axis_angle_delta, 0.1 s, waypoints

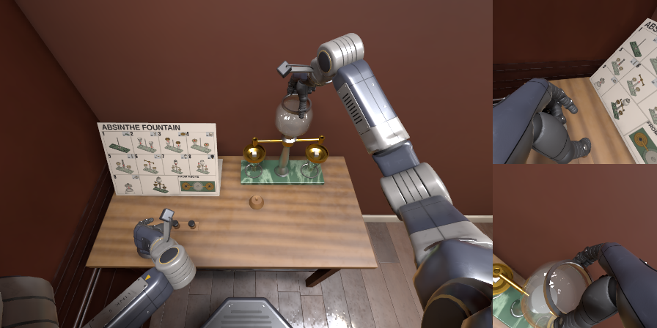R 659 -150 386, 0 1 -100, 99 15 0, 84, tips 14 -1 125, 23 98 126, 6 98 125, -9 41 57, -21 41 53. L 373 262 175, 70 0 -71, 0 -100 0, 26, tips 15 -18 124, 15 -75 126, 6 -44 74, -10 -40 66, -22 -39 60. Base. Head 0 54. Camera 108 0 835, 59 0 -81, 0 -100 0

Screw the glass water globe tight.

right position: 0.0 0.2 0.1; rotation: -0.01 0.01 -1.00 50.2; gripper: 7.0; thumb: 0.3 1.1 0.1; index: 0.0 -0.7 0.1; middle: 0.0 -0.7 0.0; ring: -0.1 0.2 -0.1; little: 0.0 0.1 -0.2
left position: 0.0 0.0 0.0; gripper: 2.6; thumb: 0.0 0.0 0.0; index: 0.0 0.0 0.0; middle: 0.0 0.0 -0.1; ring: 0.0 0.0 0.0; little: 0.0 0.0 -0.1
base: 0.0 0.0 0.0
head: 0.1 0.0
